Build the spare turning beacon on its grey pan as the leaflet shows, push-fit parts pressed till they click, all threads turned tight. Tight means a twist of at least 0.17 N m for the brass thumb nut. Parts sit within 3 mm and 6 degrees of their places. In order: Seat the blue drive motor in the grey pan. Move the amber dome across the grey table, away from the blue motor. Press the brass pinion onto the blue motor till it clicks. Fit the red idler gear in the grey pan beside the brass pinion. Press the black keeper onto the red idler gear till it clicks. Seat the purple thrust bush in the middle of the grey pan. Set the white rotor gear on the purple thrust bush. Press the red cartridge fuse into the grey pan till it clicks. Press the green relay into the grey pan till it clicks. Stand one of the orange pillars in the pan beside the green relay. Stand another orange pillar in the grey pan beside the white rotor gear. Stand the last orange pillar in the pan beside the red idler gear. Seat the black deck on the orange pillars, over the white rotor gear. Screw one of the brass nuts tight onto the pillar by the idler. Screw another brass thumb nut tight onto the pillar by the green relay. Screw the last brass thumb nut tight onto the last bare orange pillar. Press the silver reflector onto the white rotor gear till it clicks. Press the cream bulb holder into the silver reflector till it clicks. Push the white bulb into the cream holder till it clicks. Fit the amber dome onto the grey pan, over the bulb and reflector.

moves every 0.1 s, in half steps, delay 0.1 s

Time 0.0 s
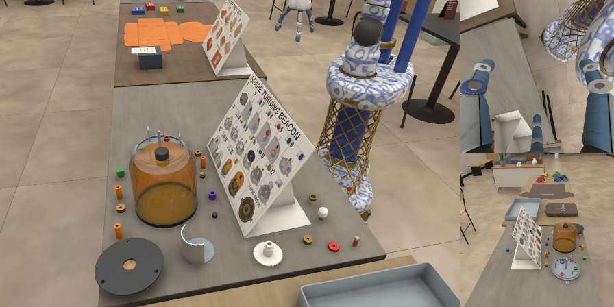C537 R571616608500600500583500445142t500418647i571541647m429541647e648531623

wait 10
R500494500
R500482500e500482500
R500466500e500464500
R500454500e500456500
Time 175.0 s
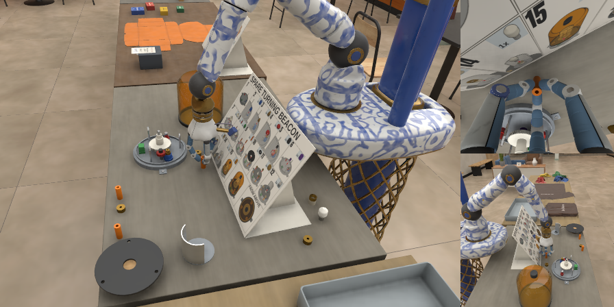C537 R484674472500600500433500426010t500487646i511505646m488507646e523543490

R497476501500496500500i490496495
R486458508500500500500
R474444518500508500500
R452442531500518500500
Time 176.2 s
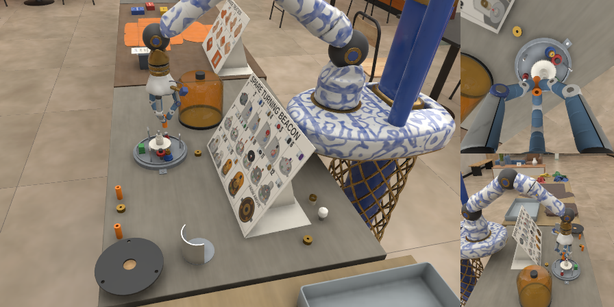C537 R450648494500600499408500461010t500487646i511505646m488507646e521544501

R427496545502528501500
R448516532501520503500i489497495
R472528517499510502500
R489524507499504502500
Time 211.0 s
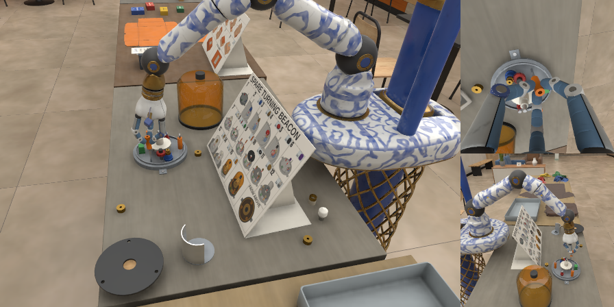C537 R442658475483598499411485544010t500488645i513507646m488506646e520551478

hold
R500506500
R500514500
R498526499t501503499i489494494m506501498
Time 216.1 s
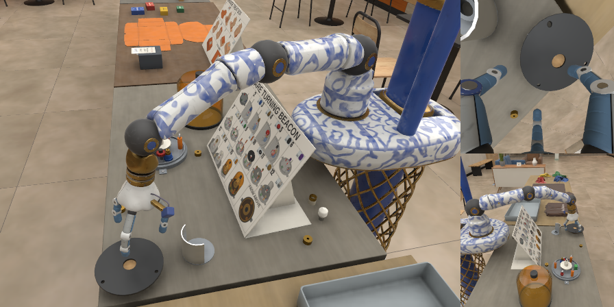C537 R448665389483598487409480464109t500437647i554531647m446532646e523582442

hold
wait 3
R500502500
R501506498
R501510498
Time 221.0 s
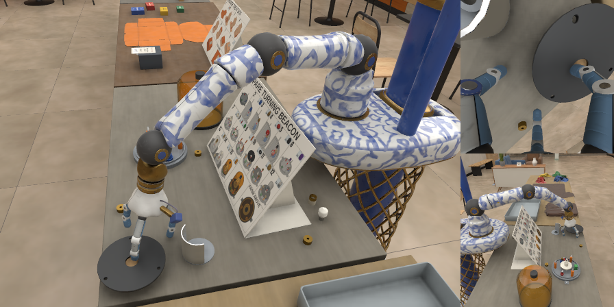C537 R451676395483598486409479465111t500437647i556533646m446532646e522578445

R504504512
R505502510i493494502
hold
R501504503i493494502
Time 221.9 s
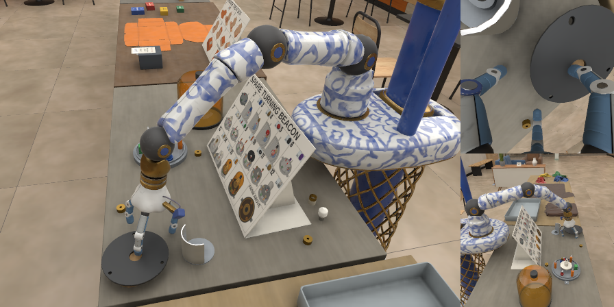C537 R452675398483597486409479465110t500437647i555532647m446532646e522575446

R503504493
R504506491
R505506491i498496500
R508506495i500497500
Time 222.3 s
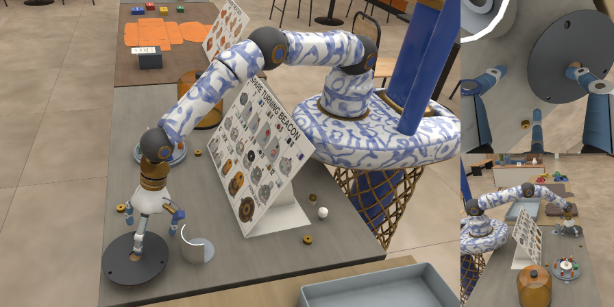C537 R453675396483597486409479465106t500437647i550530647m446532646e522576445

R511506498i503497500
R515506501i504497501
R515504501i504496501
R515504501i504496501
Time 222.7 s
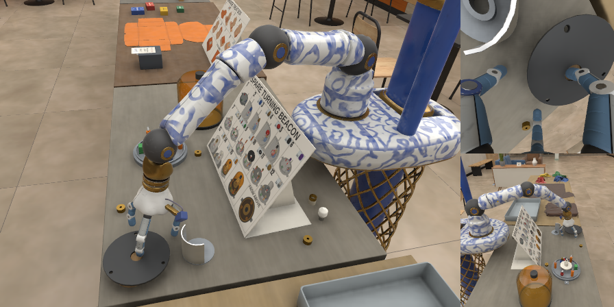C537 R454675396483597486409479465107t500437647i550532647m446532646e523574445

R513504500i503496500
R510504502i503496500
R510504502
hold
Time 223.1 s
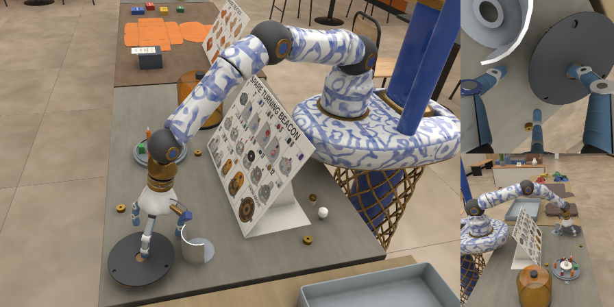C537 R457676396483598486409479465110t500437647i555532647m446532646e524571445

R504502500
hold
R502502501i498497500
hold
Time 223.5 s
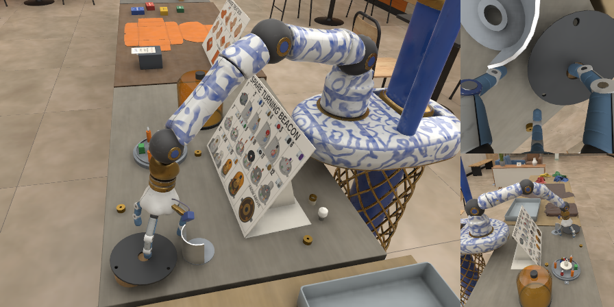C537 R458676396483598486409479465110t500437647i557530647m446532646e524571445

Ri497498501
hold
hold
Ri497499501
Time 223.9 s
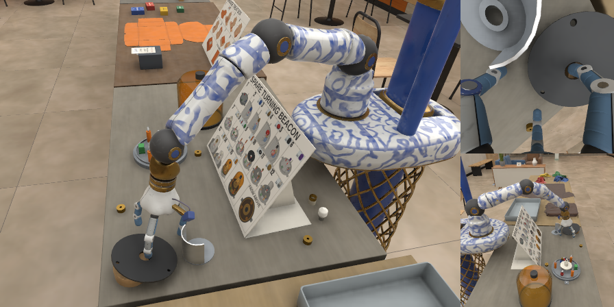C537 R458676396483598486409479465110t500437647i556530647m446532646e524571445

Ri496499500
hold
Ri496499500
R500502500502500501500
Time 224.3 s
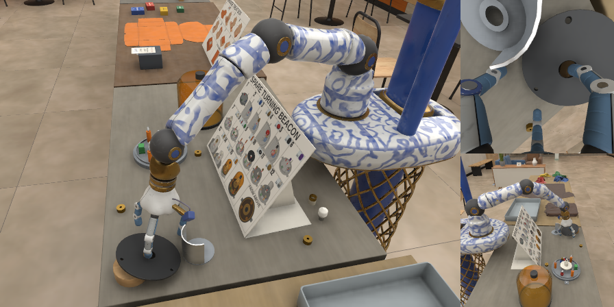C537 R458676396483598486409479464110t500437647i556530646m446532646e524571445

Rt500498500i497500501m499501500
R499494502t500493500i503504501m494504500
R501480503t500487500i509508501m489506500
R504460501502494501500t500487501i515510500m486508500
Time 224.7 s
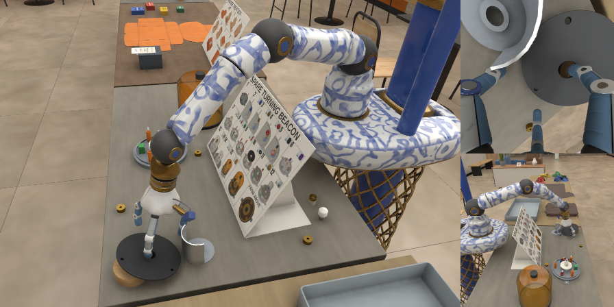C537 R458675396483598486409479464113t500435647i555532647m444533647e524570445

R507442498503486503500t500489500i512506499m489506500
R507452494504474506500t500493500
R503474486505464510500
R500492483505456510500
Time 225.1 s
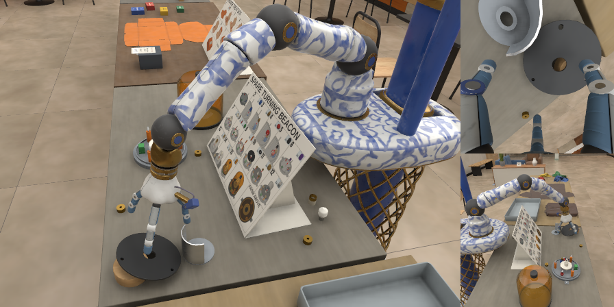C537 R459666396482597487414478454142t500419647i570541647m429541646e526563446

R501496481505454510500
R498498482506456513500
R501500481506456513500
R501500481506454513500
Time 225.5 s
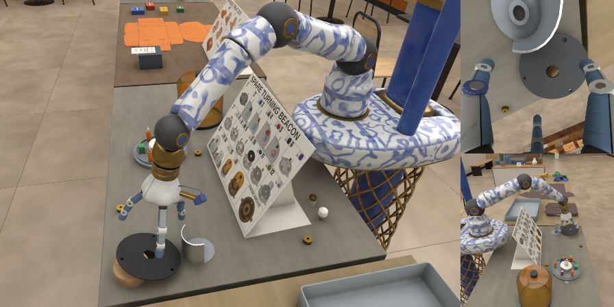C537 R459664391478596484439473425142t500417647i571541647m429541647e526563446

R500498483508454514500
R501498481508456514500
R501500479508456514500
R501500481508456514500
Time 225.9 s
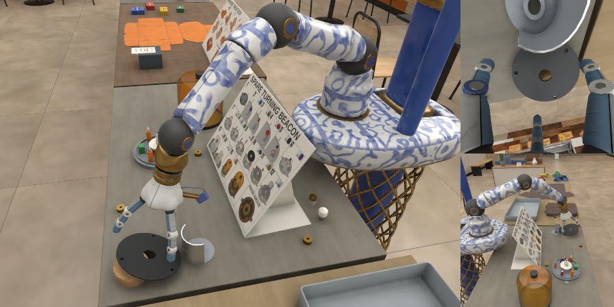C537 R459664388475595482467474409142t500417647i571541647m429541647e526563446

R500500483508458514500
R499506485507464511500
R500514489505472510500
R500516494504484508500
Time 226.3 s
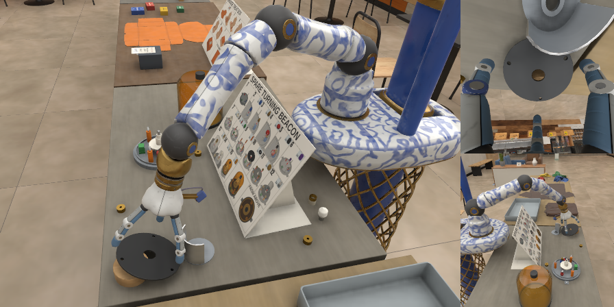C537 R459665384472594479498478402142t500417647i571541647m429541647e526565446

R501514498501494503500
R500508500500498500500
hold
hold
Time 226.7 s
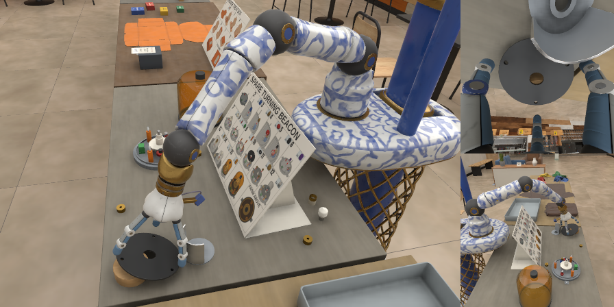C537 R459668383471593478507480402142t500417647i571541647m429541647e525566446

hold
Rt500497498i503502498m497501498
Rt500489493i511506494m490506494
Rt500480486i519511487m482511487
Rt500478484i521512485m480512485
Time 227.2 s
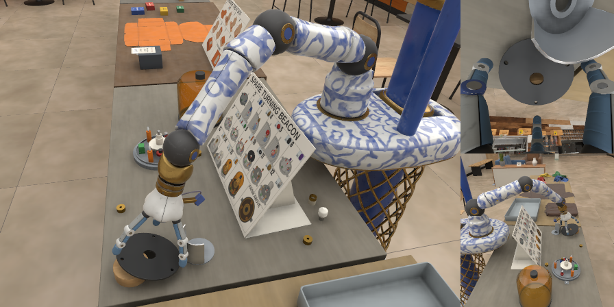C537 R459668383471593478507480402142t500413644i574543645m426543645e525566446

Rt500485487i515509487m485509487
hold
Ri503502497
hold
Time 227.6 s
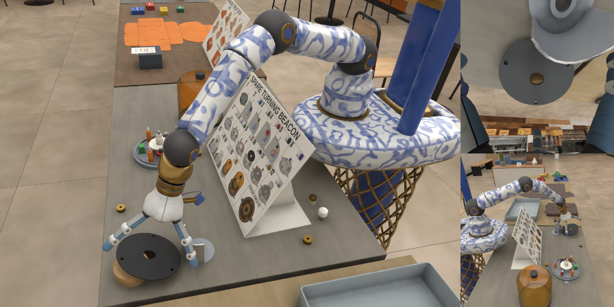C537 R459668383471593478507479402142t500392628i594555630m406555630e525566446

Rt500502502i498499501m502499501
Rt500508507i492495506m507496505
R500500500t500513510i489493508m511493508
R498506499t500512509i489494508m509494507
R497514497503500499500t500504502i494497504m506496504
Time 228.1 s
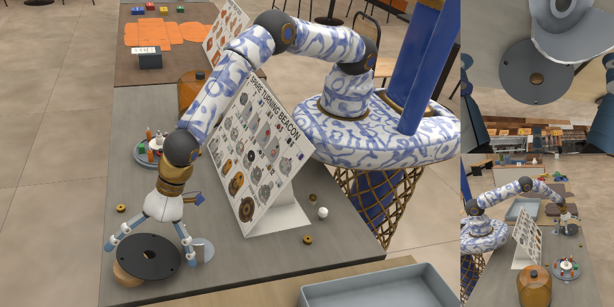C537 R459668383471593478507479402142t500399634i589551634m413551634e525566446

R495526496504500500500t500498499m501499501
R493534495t500499500i498499501m501500500
R491530495t500510505i483490508m516491508
R493522497t500499500i500500501m500501500
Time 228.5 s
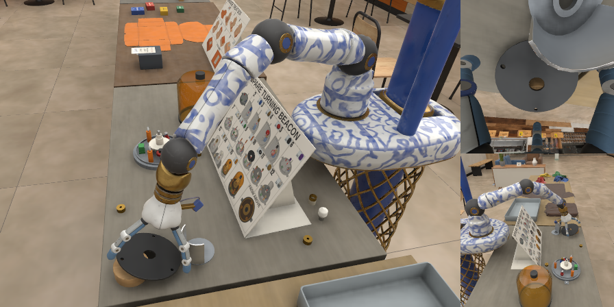C537 R457674382471594480507482402142t500403637i582547638m419547639e524573443

R496512499t500499500i501501500m499501500
R498504499t500504504i502501501m499501501
Rt500502502i502501499m498501499
Rt500500499m498501499
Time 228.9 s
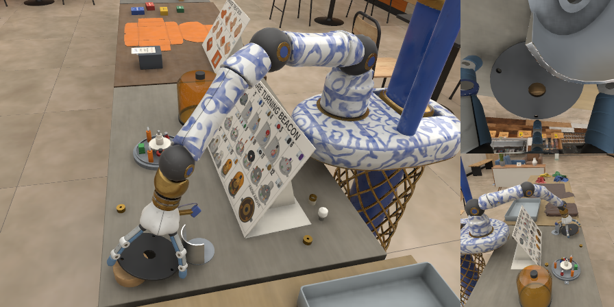C537 R457676382471594480507481402142t500406639i579546641m421546641e524575443

Rt500497498i503501498m497501498
hold
hold
Rt500505503i495497503m504497503
Rt500507505i494497504
